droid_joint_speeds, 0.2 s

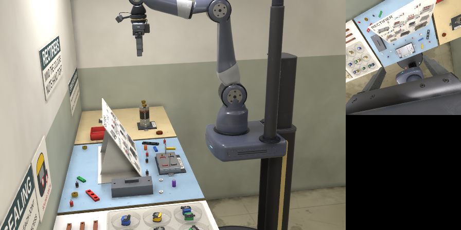R joints 7 15 59 0 106 0, 455 -50 533, 0 0 -100, -12 -99 0, 98. Torso joints 581. Base. Camera 562 1568 771, -14 -94 -31, -99 15 -2

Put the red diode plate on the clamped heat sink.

[-0.31, 0.07, 0.50, 0.02, -0.59, 0.72, 0.47, 0.000, 0.000, 0.000, 0.00]
